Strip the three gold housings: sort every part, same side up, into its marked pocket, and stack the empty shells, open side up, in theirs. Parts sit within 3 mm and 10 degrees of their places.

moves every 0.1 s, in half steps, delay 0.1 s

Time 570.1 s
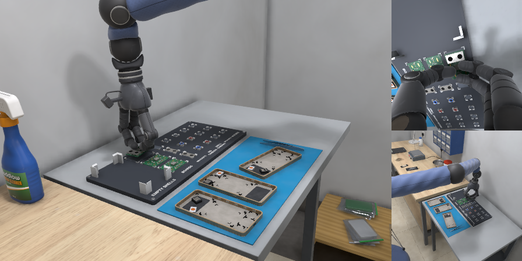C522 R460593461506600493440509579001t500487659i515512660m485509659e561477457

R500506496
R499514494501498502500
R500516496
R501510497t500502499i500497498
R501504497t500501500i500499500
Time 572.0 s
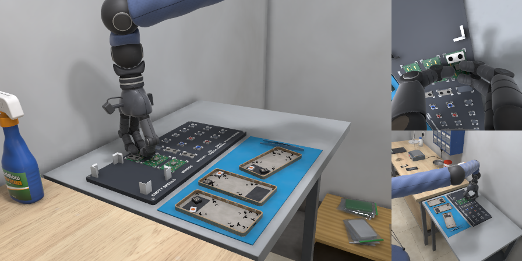C522 R460597461505600493439508579006t500485659i515514660m485513660e561479458

R500456496504480505500i500514500
R500452496509468509500i500507500e513456505
R500478496509472509500e508472503
R499506494505482506500
R498514496
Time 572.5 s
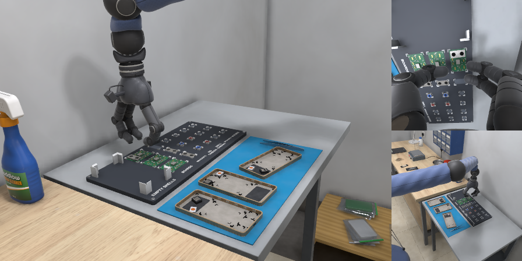C522 R460589461501600499425501566034t500471659i515528660m485527660e564470459

R499506498500498500500
hold
hold
hold
R501496497
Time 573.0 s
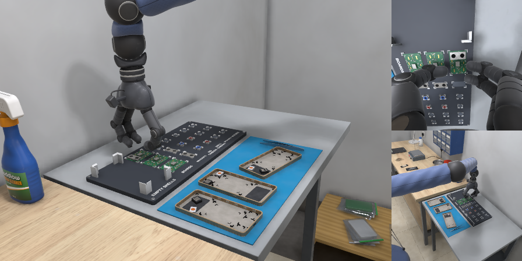C522 R460591461500600500423500564035t500471659i515528660m485528660e564471459

R498498496
R493502490
R488508484
R487514482
R487514482
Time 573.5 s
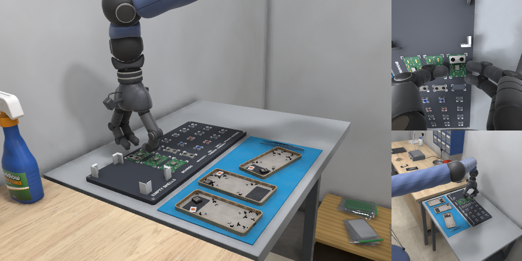C522 R458593459500600500423500564035t500471659i515528660m485528660e563472458

R492514488
R497510495
R501506497
hold
hold
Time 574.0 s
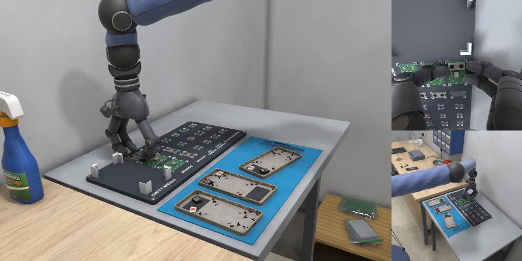C522 R457596457500600500423500564035t500471659i515528660m485528660e561475456

Rt500506500i500496500m500496500
Rt500507500i500495500m500495500
Ri500495500
Ri500495500m500495500
Ri500495500m500495500
Rt500502500i500495500m500495500
